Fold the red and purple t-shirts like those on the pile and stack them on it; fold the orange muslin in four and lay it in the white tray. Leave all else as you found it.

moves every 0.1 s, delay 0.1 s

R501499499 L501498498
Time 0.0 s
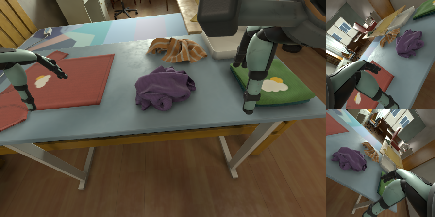C551 R527539291500600500520500598081t513490603i518589604m503590605e594494247 L432551307500600500480500402081t513510603i518411604m503410605e368536248 E513530

R501496498 L501496498
R500490497501500500500e499493498 L500490497501500500500e500488497
R500484497e498484495 L500483497e499478493
R500478496e498477492 L500478496e499467490
R501475496e497476492 L500474496e500462489
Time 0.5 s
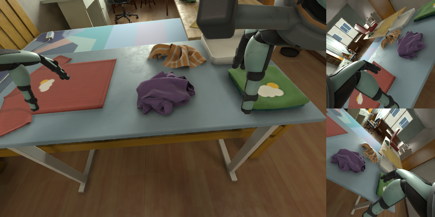C549 R527540294500600501521499598081t513490603i518589604m503590605e594495248 L433552310500600501480501402081t513510603i518411604m503410605e369536250 E513530

R501472498e497475492 L500471497e501460490
R501474499501500500500e497475492 L501473499501500500500e501461490
R501477500e497477493 L501477500e501461490
R501479499e497478494 L501479499e502462490
R501479499e497478494 L500478498e502462491
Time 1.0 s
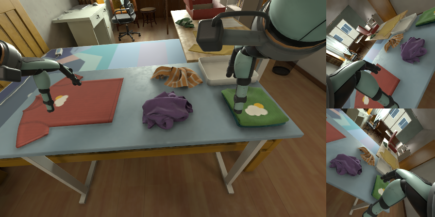C544 R530543304500600501521499598081t513490603i518589604m503590605e595498252 L435556320500600501479501402081t513510603i518411604m503410605e372532255 E513530

R501478499e497478494 L500477498500500500500e503460490
R501480499e497479495 L501480499e504460490
R501481499e497480495 L501480499e504460491
R501480500e497480495 L500478499e505458489
R501479499e497480495 L500479499e507456489
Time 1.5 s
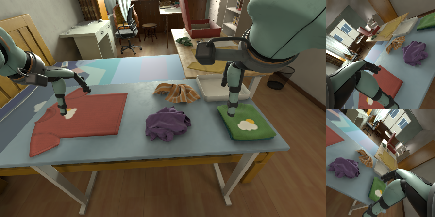C540 R532548312500600501522499598081t513490603i518589604m503590605e595501256 L437560329500600501479501402081t513510603i518411604m503410605e375526258 E513530

R501482499e498481496 L501481498e508456490
R501480499e497480496 L501480498500500500500e510453489
R501479500499500500500e497479496 L500478499e513451489
R501481500e497480496 L500479499e513454491
R501482500e498480496 L501482500500500500500e514456493
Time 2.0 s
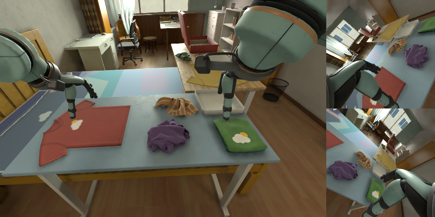C537 R534552320501600500522500598081t513490603i518589604m503590605e595503261 L439564337500600501478501402081t513510603i518411604m503410605e382515260 E513530

R501485500e498482497 L501485500e514459495
R502490500500500501500e499487499 L501490499e512469497
L501495499500500500500e508484499
R501499499 Le504496501
hold
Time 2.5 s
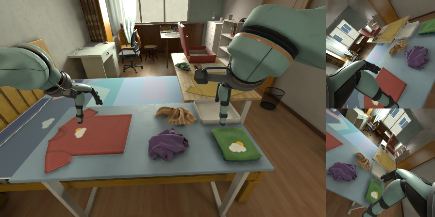C535 R535556324500600500522500598081t513490603i518589604m503590605e595506264 L440568342500600500478500402081t513510603i518411604m503410605e388510263 E513530

hold
L500497498
hold
B501504501
B504511504
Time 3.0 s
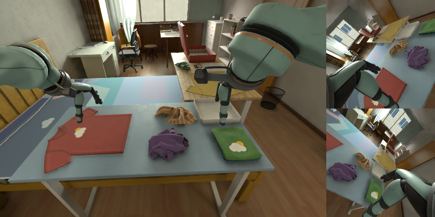C535 R535556324499600500522500598081t513490603i518589604m503590605e594505264 L440567342500600500478500402081t513510603i518411604m503410605e387510263 E513530

B508519507
B511527509
B513536512
B515543514
B518549516
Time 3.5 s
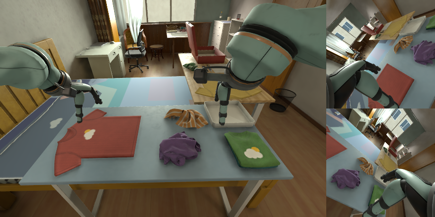C535 R534556324499600500522500598081t513490603i518589604m503590605e594505264 L440567342500600500478500402081t513510603i518411604m503410605e387510262 E513530

B520554518
B521558520
B522561521
B523564522
B523566522
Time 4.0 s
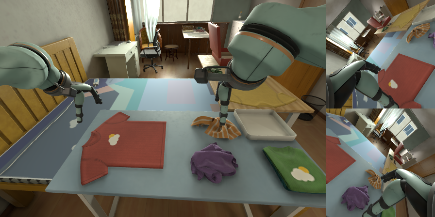C536 R535556324500600500522500598081t513490603i518589604m503590605e595505263 L440567342500600500478500402081t513510603i518411604m503410605e388510262 E513530

B523565522
B523563521
R502498498500500500500 B522562520
B521558519
B520553518
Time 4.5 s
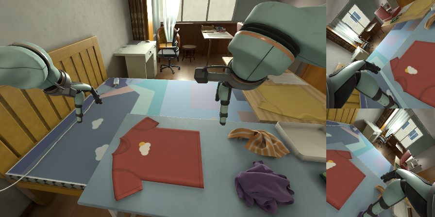C536 R535555324500600500522500598081t513490603i518589604m503590605e596505263 L440568341500600500478500402081t513510603i518411604m503410605e389510262 E513530

B518547516
B515541514
B512534512
R503498496 B509527509
B507518506
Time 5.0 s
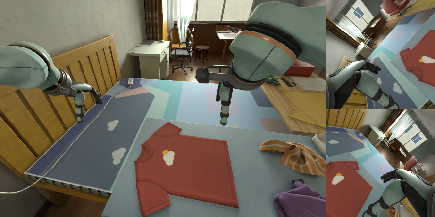C536 R536555324500600500522500598081t513490603i518589604m503590605e597505262 L441568341500600500478500402081t513510603i518411604m503410605e389509261 E513530

B504509503
hold
hold
hold
hold
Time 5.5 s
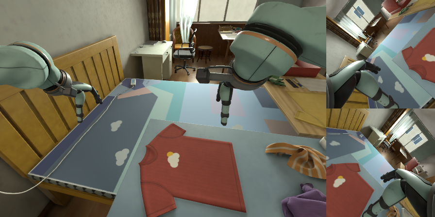C535 R535555324500600500522500598081t513490603i518589604m503590605e595505264 L440567341500600500478500402081t513510603i518411604m503410605e387510262 E513530

hold
hold
hold
hold
hold
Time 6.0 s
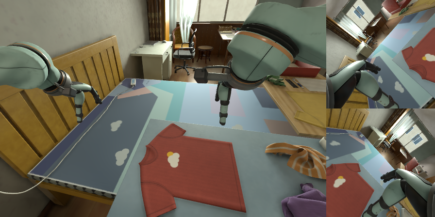C536 R535556324500600500522500598081t513490603i518589604m503590605e595505263 L440568341500600500478500402081t513510603i518411604m503410605e388510262 E513530

hold
E495508
E481531
E463558
E453575
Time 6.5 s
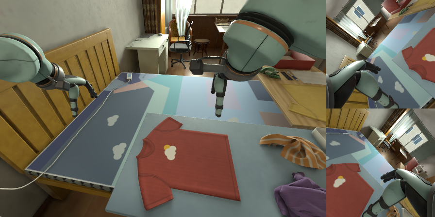C542 R528553327500600500515500599081t513490603i518589604m503590605e593503271 L432565338500600500485500401081t513510603i518411604m503410605e386507256 E509536

E456570
E471547
hold
hold
hold
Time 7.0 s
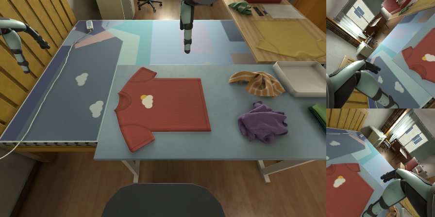C556 R512548333500600500500500600081t513490603i518589604m503590605e584498288 L416560329500600500500500400081t513510603i518411604m503410605e383502241 E500550

hold
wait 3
R500500498499500501500
R497502495497500503500
R494505492494500506500e501503502
R490507489491500510500e504506503
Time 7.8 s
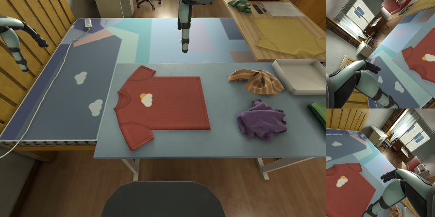C556 R510549332495600495500505600081t513490603i518589604m503590605e585498288 L416560329500600500501500400081t513510603i518411604m503410605e383502240 E500550

R487508485488500513500e504508504
R483509482484501516500e505510505
R479507479481502520500e506512506
R475503476478503524500e507514506
R473497474475505527500e508515506
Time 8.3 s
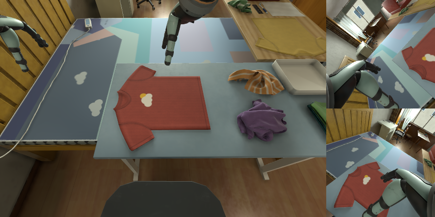C556 R498553321464587466496535593081t513490603i518589604m503590605e587504291 L416560329500600500501500400081t513510603i518411604m503410605e383502240 E500550

R472490475471509529500e510517506
R471481478468512532500e511519506
R473473485465515534500e512522506
R477464495462518535500e512524506
R483459506459522536500e512524505
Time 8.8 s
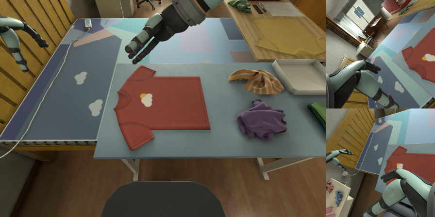C556 R481540311418520447480578560081t513490603i518589604m503590605e592513294 L416560329500600500501500400081t513510603i518411604m503410605e383502240 E500550

R490456520455525536500e512527505
R497455535451527537500e509531507
R504459550447530539500e506539510
R515468564443532541500e504547511
R529488574438533540500
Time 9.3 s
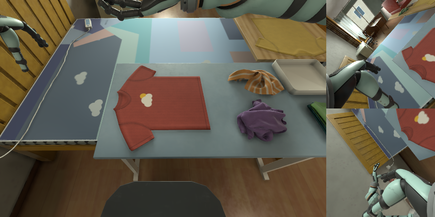C556 R481516336424438519437577500081t513490603i518589604m503590605e596530298 L416560329500600500501500400081t513510603i518411604m503410605e383502240 E500550

R543514578434533538500
R552542571432531535500e501562502
R556566556431529531500e500562497
R554584536431527527500e500560492
R549593514432524524500e499556488
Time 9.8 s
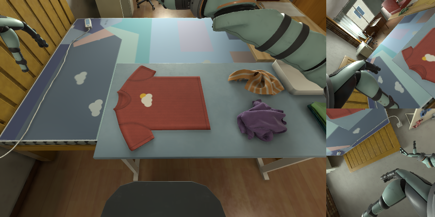C556 R509544372489500599401511489081t513490603i518589604m503590605e597560297 L416560329500600500501500400081t513510603i518411604m503410605e383502240 E500550

R544594495435520520500e500552484
R538587478441514515500e501544482
R533577467448509509500e504533481
R530565462456503503500e508521483
R528554462463498499500e511511486
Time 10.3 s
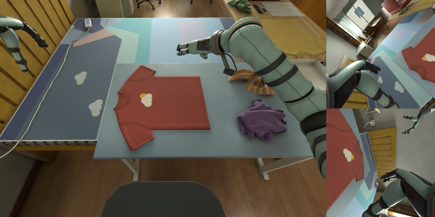C556 R529592360500586552401491515081t513490603i518589604m503590605e600581287 L416560329500600500501500400081t513510603i518411604m503410605e383502240 E500550

R527543464470494497500e512503489
R525532467475493497500e512498490
R523524470479493498500e511496492
R519518474483493499500e509497494
R516512479487494499500
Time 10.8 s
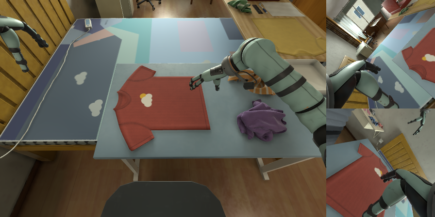C556 R542610342500599511400499505081t513490603i518589604m503590605e607582281 L416560329500600500501500400081t513510603i518411604m503410605e383502240 E500550

R512508484490496500500
R508505489493497500500
R504502494
R502499497
hold
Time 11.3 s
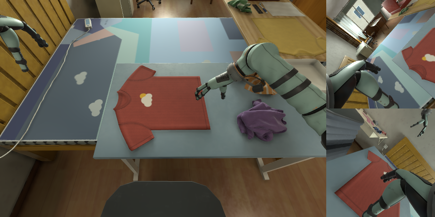C556 R546613337500600500400500500081t513490603i518589604m503590605e609581280 L416560329500600500501500400081t513510603i518411604m503410605e383502240 E500550

R500498499
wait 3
R500498499
R500497498
hold
hold
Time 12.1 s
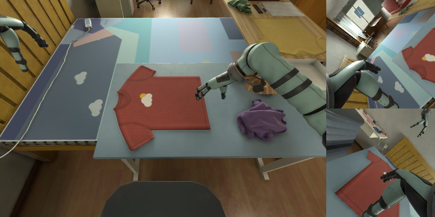C556 R546612336500600500400500500081t513490603i518589604m503590605e609580280 L416560329500600500501500400081t513510603i518411604m503410605e383502240 E500550

hold
L498499499
L493500498
L484502498501502500500
L476506498501504499500
L471513497500505499500
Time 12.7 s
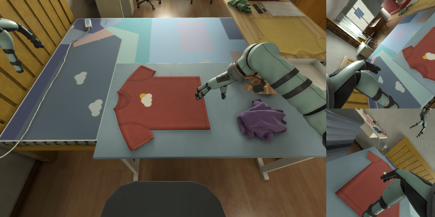C556 R545612336500600500400500500081t513490603i518589604m503590605e609580280 L409561329501600501498501400081t513510603i518411604m503410605e377509238 E500550

L471522497499508499500
L477533498499512499500e478553501
L488543501498515499500e481563507
L505550504497520498500e488568517
L524554507497525498500e497572526
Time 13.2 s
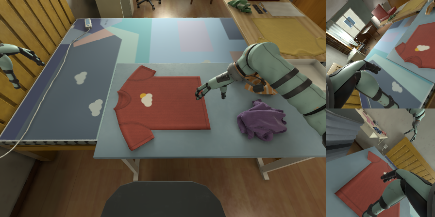C556 R546612336500600501400500500081t513490603i518589604m503590605e609580280 L401582330504600497472498404081t513510603i518411604m503410605e366541241 E500550

L541554510499529499500e508571536
L555548511500532500500e517564540
L564540510502533500500e525555542
L567531507503531500500e529545540
L563522503504528500500e530535535
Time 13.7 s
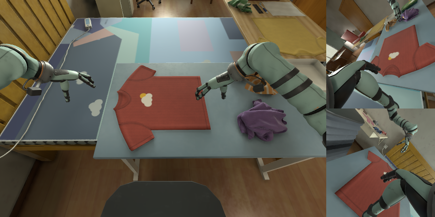C556 R546612336500600500400500500081t513490603i518589604m503590605e609580279 L430607336501600495423498436081t513510603i518411604m503410605e376573261 E500550

L553515500504523500500e527525528
L538508499504517500500e521516520
L522503499502510500500e513509512
hold
L501498499
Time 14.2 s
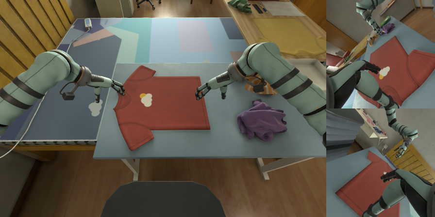C556 R545612336500600500400500500081t513490603i518589604m503590605e609580279 L448612336500600500409500460081t513510603i518411604m503410605e384581271 E500550

hold
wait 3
L499498498
L499497498
hold
hold
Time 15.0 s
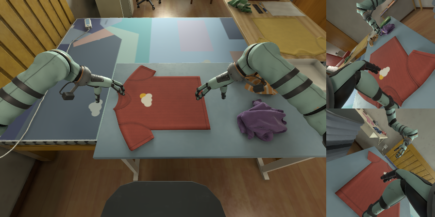C556 R545612336500600500400500500081t513490603i518589604m503590605e609580280 L448612336500600499409500459081t513510603i518411604m503410605e384580271 E500550

hold
R501501499t500505501i500495501m500494500 L500501499t500495501i500505501m500506500
R501504499t500511501i500489501m500489500 L500504498t500489501i500511501m500511500
R501508499499500500500i500488501m500488500 L500508498i500512501m500512500
R501511499t500512500i500488500m500488500 L500511498501500500500t500488500i500512500m500512500
R502514499t500504500i500498500m500499500 L500514499t500496500i500501500m500501500
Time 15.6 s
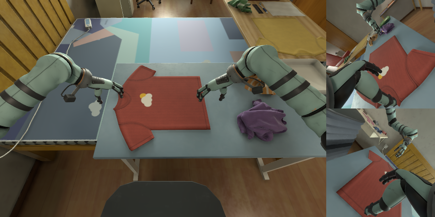C556 R546616336500600499400500500063t513501604i518576606m503577605e608582279 L448616336500600500409500459063t513499605i518424606m504423605e385583269 E500550

R502516499t500515500i500492500m500495500 L500516498t500486500i500508500m500505500
R501516499t500504500i500497500m500496500 L499516498t500496500i500503500
R501516498t500510500i500494500m500496500 L499517498t500490500i500506500
R502516498t500497500i500501500m500498500 L500517499t500502500i500500499m500502500
R501516499i500501500 L500516499i500499500m500501500
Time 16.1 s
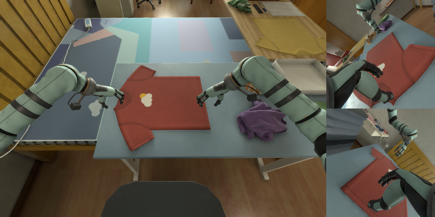C556 R547626336500600499400500500047t513511605i518570606m504572605e607587277 L448626336500600500409500459047t513489605i518430605m504428605e386588267 E500550

R501517499 L500516499
R501517499 L500517498
R500516499 L500517499
R500516499 L500516499
R500514499 L500514499
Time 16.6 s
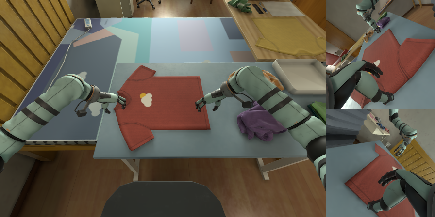C556 R547636336500600499400500500052t513507605i518571606m504572605e604592275 L448636335500600500409500459052t513492605i518428606m504428605e389592265 E500550

R500512499 L500512499
R500509499 L500509499
R500506499 L500505499
L500502499
hold
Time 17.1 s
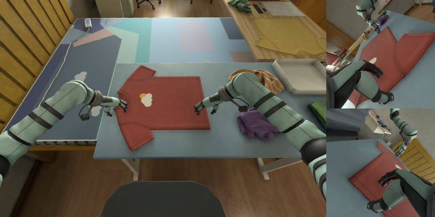C556 R547641336500600499400500500052t513507605i518571606m504572605e603594274 L447641336500600500409500459052t513492605i518428606m504428605e390595264 E500550

hold
hold
R500501499 L500501499e504504500
R500503499 L500503499
R500502499
hold
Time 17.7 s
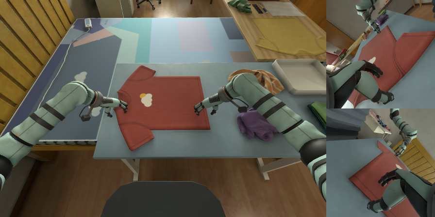C556 R547642336500600499400500500052t513507605i518571606m504572605e602594274 L447642336500600500409500459052t513492605i518428606m504428605e391596264 E500550

hold
R500500499 L500500499
R500501499 L500501499
hold
hold
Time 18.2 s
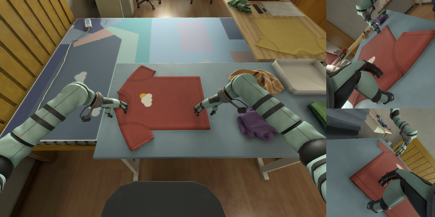C556 R547643336500600499400500500052t513507605i518571606m504572605e602595274 L447643336500600500409500459052t513492605i518428606m504428605e391596264 E500550

hold
R501500499 L500500499
R501501499 L500501499
R500501499 L500501499
hold
hold
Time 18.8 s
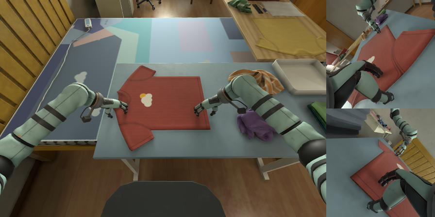C556 R547644336500600499400500500052t513507605i518571606m504572605e602595274 L447644335500600500409500459052t513492605i518428606m504428605e391596264 E500550

hold
R500499499 L500499499
R500500499 L500500499
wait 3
R500499499 L500500499
R500500499
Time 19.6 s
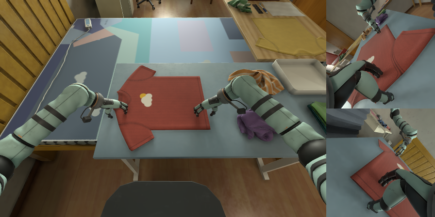C556 R547644336500600499400500500052t513507605i518571606m504572605e602595274 L447644336500600500409500459052t513492605i518428606m504428605e392597264 E500550

R500500499 L500500499
hold
hold
R499499499t500502500i500498500m500497500 L501499500t500498500i500502500m500503500
R498499499t500504500i500496500m500495500 L502499500t500496500i500504500m500505500
R497499499i500496500m500495500 L503500500i500504500m500505500
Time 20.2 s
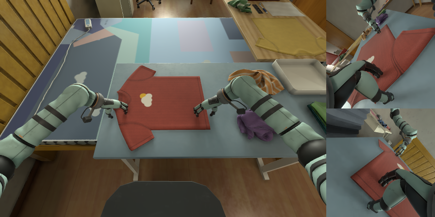C556 R547644336500600499400500500049t513508605i518570606m503570605e602595274 L448644336500600500409500459049t513491605i518430606m504430605e392597264 E500550

R497499499t500504500i500496500m500495500 L503500500t500496500i500504500m500505500
R498500499t500504500i500495500m500495500 L502500500t500496500i500505500m500505500
R498500499t500504500i500495500m500495500 L502500500t500496500i500505500m500505500
R498499499t500504500i500495500m500495500 L502500500t500496500i500505500m500505500
R498499500t500504500i500494500m500495500 L502500500t500496500i500506500m500505500
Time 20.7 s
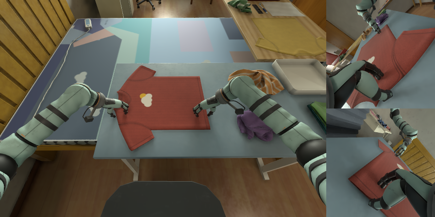C556 R545644336500600499400500500037t513514605i517563606m503564605e601596275 L449644336501600500409501459037t513485605i518436606m504436605e393597265 E500550

R498500500t500504500i500494500m500495500 L502500500t500496500i500506500m500505500
R498500499t500504500i500494500m500495500 L502500500t500495500i500506500m500505500
R498500499t500505500i500494500m500495500 L502500500t500495500i500506500m500505500
R498500499t500505500i500493500m500495500 L502500500t500495500i500507500m500505500
R498500499t500505500i500493500m500495500 L502500500t500495500i500507500m500505500
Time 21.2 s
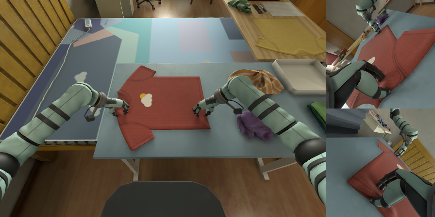C556 R544644336500600500400500500024t513520605i517556606m503557605e600596275 L450644337501600500409501459024t513479605i518443606m504443605e394597266 E500550

R498500499t500505500i500493500m500495500 L502500500t500495500i500507500m500505500
R498500499t500505500i500492499m500495500 L502501500t500495500i500508499m500505500
R498500499t500505500i500492499m500495500 L502501500t500495500i500508499m500505500
R498500499t500506500i500492499m500495500 L502501500t500494500i500508499m500505500
Rt500506500i500493500m500495500 L502501500t500494500i500507500m500505500
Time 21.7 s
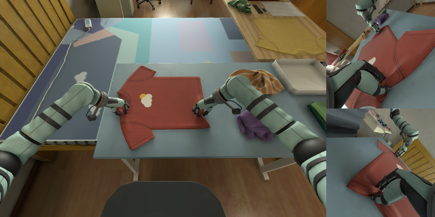C556 R542644336500600500400500500010t513526605i518548606m503550605e599596275 L452644338501600500409501459010t513473605i518451606m504450605e394598267 E500550

R500500499t500506500i500493499m500494500 Lt500494500i500507500m500505500
Rt500507499i500492498m500494499 Lt500494499i500502499m500505500
Rt500507500i500493498m500494500 Lt500493500i500501499m500505500
Rt500507500i500496499m500494500 Lt500493500i500500499m500506500
Rt500503499i500498499m500494499 Lt500495499i500499499
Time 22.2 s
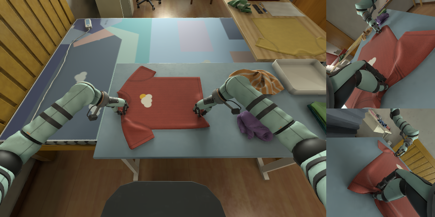C556 R542644336500600500400500500001t512531606i518543606m503544606e599596276 L452644338500600500409501459000t512468606i518454606m503456606e395598267 E500550

Rt501511497i499493498m500496498 Lt500494498i500502499m500503499
Rt502523491i498486494m501492496 Lt501481494i499515494m500507497
Rt504533485i497480490m501490494 Lt503469488i498521490m501510495
Rt505536482i497478488m501488493 Lt504462482i496525487m501512493
Lt504462482i494522488
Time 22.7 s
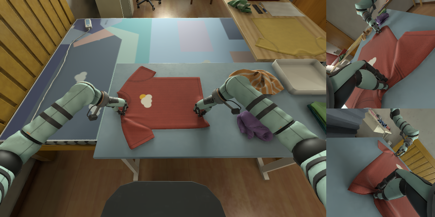C556 R542644336500600500400500500000t511532606i518542606m502542606e599596276 L452644338500600500409500459000t513467606i519457606m505458606e395598267 E500550

Ri497478488m502489494 Li495524487
hold
hold
hold
R500498499 L500498499
R500495499 L500495499
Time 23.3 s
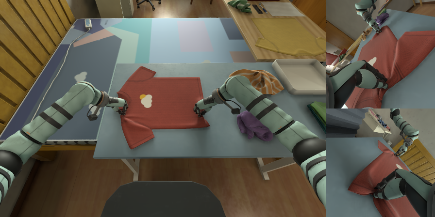C556 R542644336500600500400500500000t512533606i518542606m504542606e599596276 L452644338500600500409500459000t512467606i519456606m504457606e394597267 E500550

R501490499 L500490499
R501485498 L500485497
R500482496 L500482496
R500481496 L500481496
R501480497500501500500 L499481496
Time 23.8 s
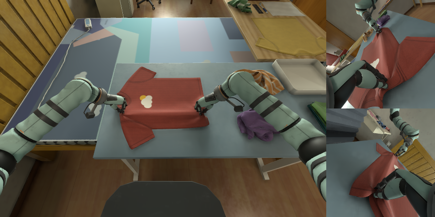C556 R542637335500600500400500500000t512533606i518542606m504542606e602593276 L452637337500600501409500459000t512466606i519456606m504457606e392594267 E500550

R500480496e504495501 L500481495
R500481495500501500500 L500481495
R500481494 L500480494
R501481494500501500500 L500480494
R501481494 L500481494
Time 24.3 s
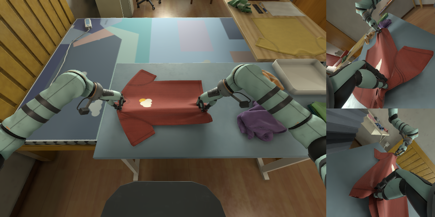C556 R542627333500600500400500502000t512533606i518542606m504542606e606589276 L452627334500600501409500459000t512466606i519456606m504457606e388589267 E500550

R500483494499501500500 L499483494
R500485494 L500485494
R500489495 L500489495
R501492496 L500492496
L500495498
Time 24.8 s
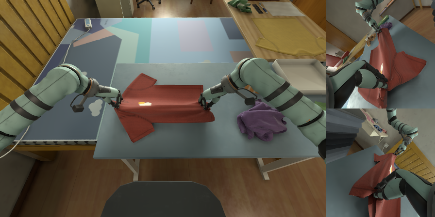C556 R542620330500600499400500503000t512533606i518542606m504542606e609586276 L452620332500600500409500459000t512466606i519457606m504457606e385586267 E500550

R500497499
hold
hold
hold
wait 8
R500495497500501500500 L500494497e501501500
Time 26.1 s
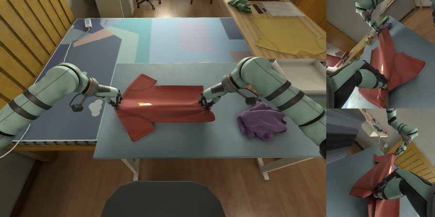C556 R542620330500600499400500503000t512533606i518542606m504542606e609585276 L452620332500600500409500459000t512466606i519457606m504457606e385585267 E500550

R500490494 L500490494
R501485492501501500500 L500485491
R501481490 L499481489
R500477488500501500500 L499477487
R500474487499502500500 L500474486
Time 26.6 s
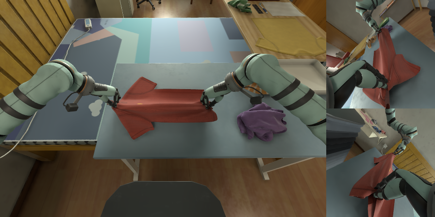C556 R542612326500600500400500505000t512533606i518542606m504542606e613581275 L452612327500600501409500459000t511465606i519459605m504457606e382581266 E500550

R500473486 L500473485
R500472485500501500500 L500473485
R500473485500502500500e508487498 L500473485
R501473486e507488498 L500473485
R501473486499501500500 L500473484
